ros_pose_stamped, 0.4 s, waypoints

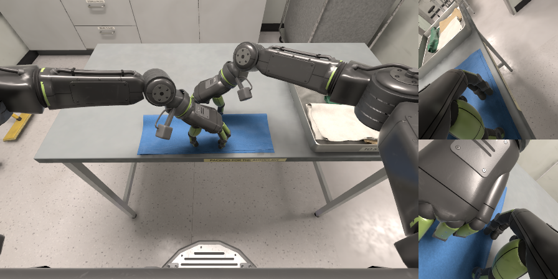R 528 8 842, 1 1 -100, -1 100 1, 56, tips 15 11 125, 24 82 125, 6 82 125, -10 40 66, -21 39 60. L 421 3 841, 0 -1 -100, -1 100 -1, 55, tips 15 -12 125, 24 -82 125, 6 -82 125, -10 -40 66, -21 -39 59. Base. Head 0 55. Camera 96 0 1327, 57 0 -82, 0 -100 0
right_pose: {position: {x: 0.5284, y: 0.0081, z: 0.8420}, orientation: {x: -0.004, y: 1.000, z: 0.006, w: 0.005}}
right_gripper: {position: 0.0555}
right_thumb: {thumb_x: 0.0151, thumb_y: 0.0114, thumb_z: 0.1247}
right_index: {index_x: 0.0236, index_y: 0.0819, index_z: 0.1252}
right_middle: {middle_x: 0.0060, middle_y: 0.0820, middle_z: 0.1250}
right_ring: {ring_x: -0.0098, ring_y: 0.0403, ring_z: 0.0662}
right_little: {little_x: -0.0213, little_y: 0.0393, little_z: 0.0596}
left_pose: {position: {x: 0.4214, y: 0.0034, z: 0.8407}, orientation: {x: -0.007, y: 1.000, z: -0.004, w: 0.000}}
left_gripper: {position: 0.0553}
left_thumb: {thumb_x: 0.0150, thumb_y: -0.0118, thumb_z: 0.1245}
left_index: {index_x: 0.0235, index_y: -0.0821, index_z: 0.1255}
left_middle: {middle_x: 0.0063, middle_y: -0.0821, middle_z: 0.1253}
left_ring: {ring_x: -0.0099, ring_y: -0.0400, ring_z: 0.0662}
left_little: {little_x: -0.0211, little_y: -0.0389, little_z: 0.0594}
base: {forward: 0.0000, left: 0.0000, turn_left: 0.000}
head: {pan: 0.000, tilt: 0.961}

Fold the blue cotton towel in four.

right_pose: {position: {x: 0.5284, y: 0.0081, z: 0.8359}, orientation: {x: 0.001, y: 1.000, z: 0.007, w: 0.006}}
right_gripper: {position: 0.0558}
right_thumb: {thumb_x: 0.0153, thumb_y: 0.0110, thumb_z: 0.1247}
right_index: {index_x: 0.0237, index_y: 0.0820, index_z: 0.1252}
right_middle: {middle_x: 0.0060, middle_y: 0.0822, middle_z: 0.1251}
right_ring: {ring_x: -0.0099, ring_y: 0.0403, ring_z: 0.0667}
right_little: {little_x: -0.0204, little_y: 0.0393, little_z: 0.0597}
left_pose: {position: {x: 0.4212, y: 0.0039, z: 0.8344}, orientation: {x: -0.011, y: 1.000, z: -0.004, w: 0.001}}
left_gripper: {position: 0.0563}
left_thumb: {thumb_x: 0.0148, thumb_y: -0.0119, thumb_z: 0.1245}
left_index: {index_x: 0.0232, index_y: -0.0830, index_z: 0.1252}
left_middle: {middle_x: 0.0067, middle_y: -0.0815, middle_z: 0.1255}
left_ring: {ring_x: -0.0100, ring_y: -0.0409, ring_z: 0.0655}
left_little: {little_x: -0.0216, little_y: -0.0388, little_z: 0.0594}
base: {forward: 0.0002, left: 0.0002, turn_left: 0.000}
head: {pan: 0.000, tilt: 0.957}
